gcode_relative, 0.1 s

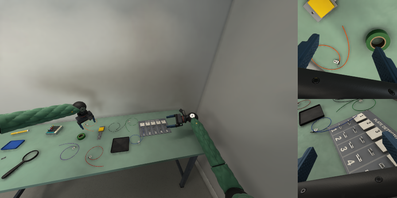R 772 -287 127, 28 90 -34, 96 -29 0, 110. L 855 404 121, 15 3 -99, -64 76 -7, 90. Base. Camera 153 -13 758, 85 -14 -52, -16 -99 0

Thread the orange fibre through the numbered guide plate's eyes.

T2 G91 G1 X0.7 Y2.1 Z-2.4
